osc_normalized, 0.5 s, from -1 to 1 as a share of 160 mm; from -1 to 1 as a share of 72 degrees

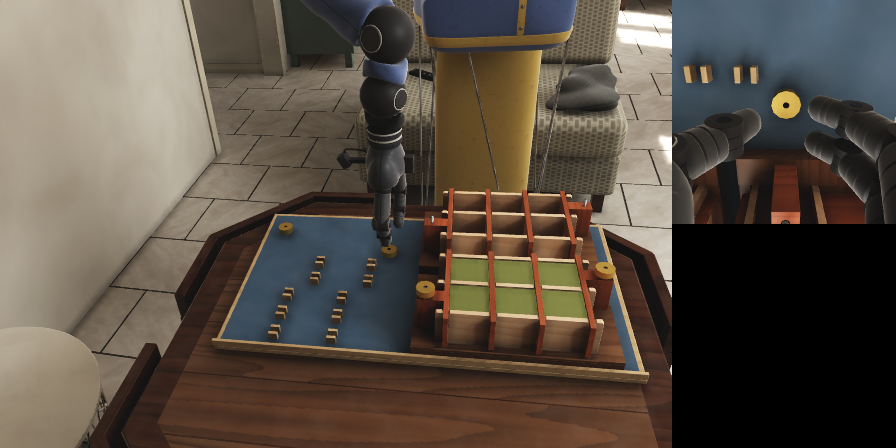R 836 -242 834, 0 0 -100, -100 9 0, 35, tips 0 -30 177, 15 28 178, -15 28 178. Camera 1770 -151 1493, -81 -17 -57, -14 99 -8

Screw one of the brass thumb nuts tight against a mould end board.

[0.000, 0.001, -0.070, 0.001, 0.002, 0.005, 0.52, 0.000, 0.000, 0.000, 0.000, 0.000, 0.000, 0.000, 0.000, 0.000]
